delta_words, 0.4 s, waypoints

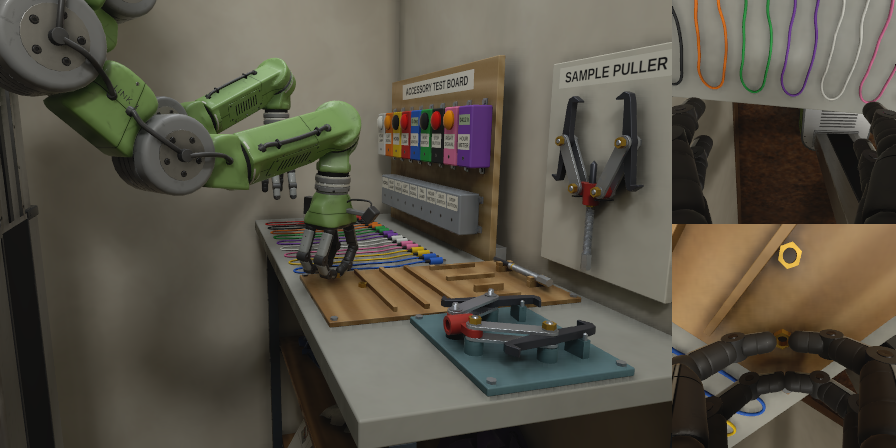R -18 252 864, -7 100 4, -53 0 -85, 8, tips 18 -13 130, 18 11 131, -18 6 130, -18 -6 130. L -137 140 1200, 0 100 0, 31 0 -95, 126, tips 18 74 147, 18 -74 147, -18 -74 147, -18 74 147. Base. Camera 259, 0 18 98, 100 1 0

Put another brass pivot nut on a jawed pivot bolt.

R right 58 up 23 near 60 ccw 17 tipright 1 close 8t500504499i500495498m500495498r500505498 L right 0 B500500500
